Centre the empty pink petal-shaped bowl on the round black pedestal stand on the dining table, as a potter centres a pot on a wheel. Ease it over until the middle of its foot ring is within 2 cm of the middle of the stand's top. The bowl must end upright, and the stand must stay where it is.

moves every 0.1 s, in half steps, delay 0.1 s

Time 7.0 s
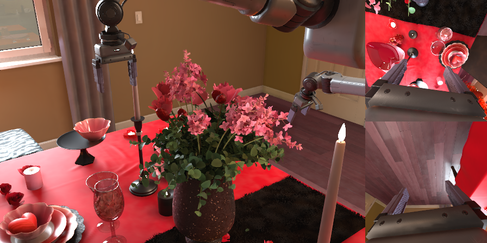C523 R630663637487592537418511443094e678599539 L447577499500600500417500445094e479497435

R500462500e502460501 L500462500e500460500
R500462500e500460500 L500464500e500460500
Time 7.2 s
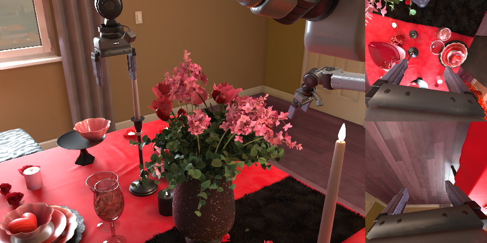C523 R630660637487592537418511443094e678597539 L447573499500600500417500445094e479495435

R500462500e500460500 L500462500e500460500
R498458501e501460498 L500458500e500460500
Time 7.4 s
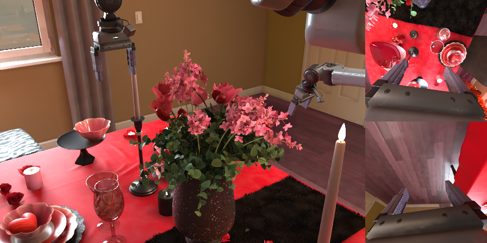C523 R630655637487592537418511443094e678590539 L447568499500600500417500445094e479488435

R500462500e500460500 L500460500e500460500
R500462500e501460498 L500460500e500460500
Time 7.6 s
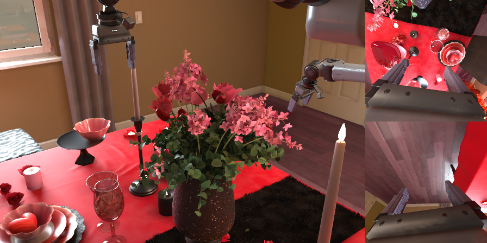C523 R630650637487592537418511443094e678586539 L446564499500600500417500445094e479484435

R500460500e501460498 L500460500e500460500
R500460500e502460499 L500462500e500460500
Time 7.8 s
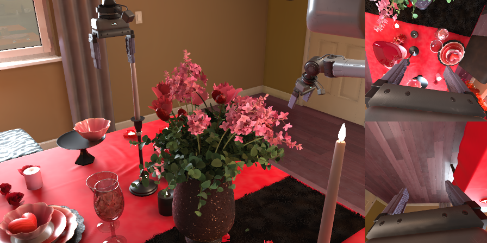C523 R630646637487592537418511443094e677581539 L447559499500600500417500445094e479479435

R500466500e502460501 L500468500e500462500
R500478500e502462501 L500478500e500468500
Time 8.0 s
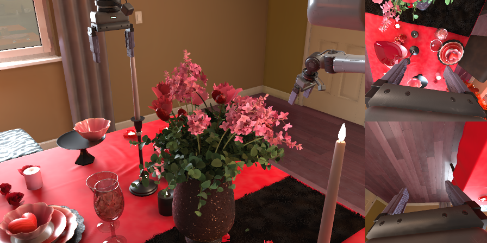C523 R630642637487592537418511443094e678577539 L447555499500600500417500445094e479475435

R500488500 L500488500e500480500
Le500496500
